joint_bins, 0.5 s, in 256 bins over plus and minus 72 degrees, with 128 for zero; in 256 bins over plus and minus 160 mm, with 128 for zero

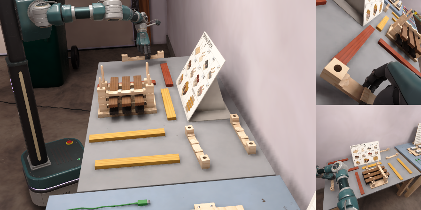R joints 91 22 -115 68 83 -101 154, 599 -195 51, 0 -1 -100, -32 -95 1, 22, tips 15 28 124, 23 65 125, 6 65 125, -10 40 60, -21 40 54. Torso joints 665. Base. Camera -264 -2096 796, 39 80 -46, 89 -45 -5

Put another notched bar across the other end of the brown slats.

146 144 126 161 118 130 105 18 127 124 130 128 130 129 129 130 130 127 129 126 128 129 126 127 128 128 128
